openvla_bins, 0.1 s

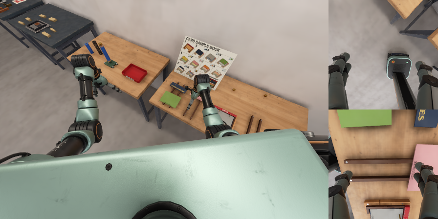R 213 -64 836, 0 43 90, 50 -78 37, 125, tips 0 -72 146, 12 71 147, -12 71 146. L -366 -110 709, 0 44 90, 99 -11 5, 126, tips 0 75 145, 12 -74 147, -12 -74 147. Base. Camera 1660, -1 -44 -90

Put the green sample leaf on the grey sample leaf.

128 128 128 128 128 128 254 128 128 128 128 128 128 128 128 128 128 128 128 128 128 128 255 128 128 128 128 128 128 128 128 128 137 149 128
